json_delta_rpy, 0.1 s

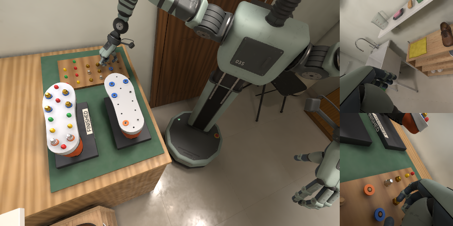R 202 -621 68, 1 0 -100, 91 -41 0, 20, tips 13 17 90, 14 62 92, 6 37 62, -8 34 55. L 545 135 380, 0 0 -100, -100 0 0, 81, tips 13 10 103, 18 -89 104, 3 -89 105, -11 -90 102. Base. Camera 750 -158 737, -53 -8 -84, -38 91 15

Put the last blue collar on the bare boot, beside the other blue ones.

{"right": {"position": {"x": 0.2, "y": 0.0, "z": -4.2}, "rotation": {"roll": 0.3, "pitch": 0.0, "yaw": -0.3}, "grip": 0.24}}
